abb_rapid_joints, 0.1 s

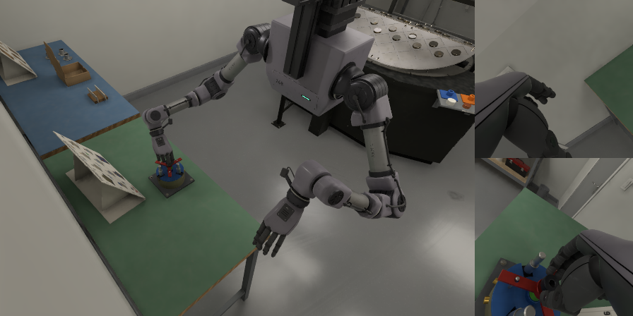R joints 6 33 78 72 -83 -88, 400 -396 146, 0 3 -100, 21 98 3, 24, tips 15 26 125, 22 64 126, 5 66 125, -11 40 66, -27 38 59. L joints 9 40 127 -145 92 -157, 440 270 409, 0 0 -100, -100 0 0, 96, tips 15 12 123, 26 -105 124, 5 -106 125, -16 -106 122, -40 -102 103. Torso joints 737. Base. Camera 845 500 1193, -49 -48 -72, -74 67 5
T_ROB_R: MoveAbsJ [5.6,32.9,78.4,71.6,-83.4,-87.9], vmax, fine, tool0;
T_ROB_R: g_MoveTo 23.6;
T_ROB_R: Set_thumb [15.0,26.4,124.6];
T_ROB_R: Set_index [22.0,64.2,125.8];
T_ROB_R: Set_middle [5.0,65.7,125.0];
T_ROB_R: Set_ring [-11.3,39.7,66.0];
T_ROB_R: Set_little [-27.1,37.7,59.2];
T_ROB_L: MoveAbsJ [9.4,40.4,126.5,-144.9,91.7,-157.3], vmax, fine, tool0;
T_ROB_L: g_MoveTo 96.0;
T_ROB_L: Set_thumb [15.0,12.0,123.1];
T_ROB_L: Set_index [25.9,-105.4,124.4];
T_ROB_L: Set_middle [5.0,-106.2,125.3];
T_ROB_L: Set_ring [-16.1,-106.3,121.7];
T_ROB_L: Set_little [-39.7,-102.0,103.2];
Set_torso [736.9];
Set_base [0.0,0.0,0.0];

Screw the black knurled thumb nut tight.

T_ROB_R: g_MoveTo 6.6;
T_ROB_R: Set_thumb [16.1,37.9,121.7];
T_ROB_R: Set_index [22.0,60.5,124.0];
T_ROB_R: Set_middle [5.0,61.2,123.9];
T_ROB_R: Set_ring [-11.3,39.7,63.0];
T_ROB_R: Set_little [-27.1,37.7,57.1];
Set_base [0.1,-0.1,0.0];
